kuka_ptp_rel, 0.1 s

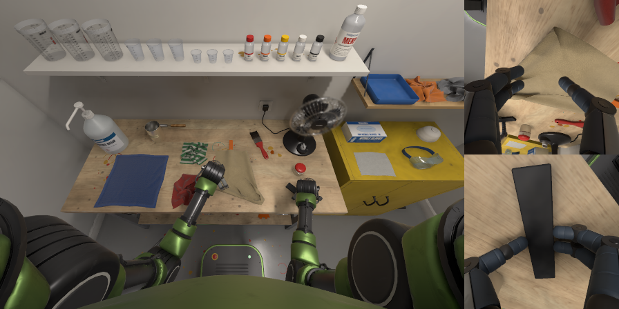R joints 18 -10 92 -24 -48 -142, 423 -365 904, 0 0 -100, -71 71 0, 32, tips 0 -27 129, 12 22 131, -12 23 131. L joints -25 -5 104 -20 -67 -128, 465 50 1001, 0 -21 -98, 94 34 -7, 50, tips 0 34 146, 12 -33 147, -12 -33 147. Torso joints 845. Base. Head 0 58. Camera 101 -1 1836, 53 0 -85, 0 -100 0

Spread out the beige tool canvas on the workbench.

R: GRIP(17.2)
L: PTP_REL {A1 -0.11, A2 0.67, A3 -0.88, A4 0.00, A5 0.24, A6 -1.70}
L: GRIP(40.2)
L: SET_thumb({thumb_x 0.0, thumb_y -1.0, thumb_z 0.0})
L: SET_index({index_x 0.0, index_y 1.0, index_z 0.0})
